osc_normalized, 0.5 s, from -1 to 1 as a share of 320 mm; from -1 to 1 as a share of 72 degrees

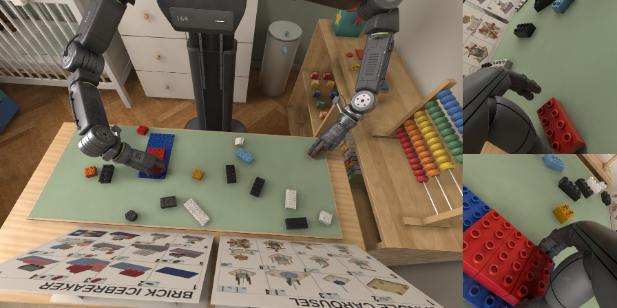R 483 -146 33, 0 -1 -100, -1 100 -1, 57, tips 12 5 104, 20 74 105, 6 74 105, -8 35 47, -18 35 43. L 356 459 50, 1 -1 -100, -68 73 -1, 81, tips 13 11 103, 20 -89 104, 6 -89 105, -9 -34 55, -19 -34 49. Base. Camera 803 132 700, -51 0 -86, -5 100 3

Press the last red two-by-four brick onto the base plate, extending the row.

[-0.002, 0.001, 0.034, 0.001, -0.003, 0.000, -0.49, -0.012, -0.144, 0.037, 0.007, 0.076, 0.008, 0.004, 0.075, 0.014, 0.000, 0.000, 0.000, 0.000, 0.000, 0.000, 0.007, -0.011, -0.065, 0.004, 0.000, 0.008, -0.36, 0.000, -0.053, 0.003, 0.000, 0.054, 0.004, 0.000, 0.056, 0.000, 0.000, 0.000, 0.000, 0.000, 0.000, 0.003, 0.000, 0.000, 0.000]
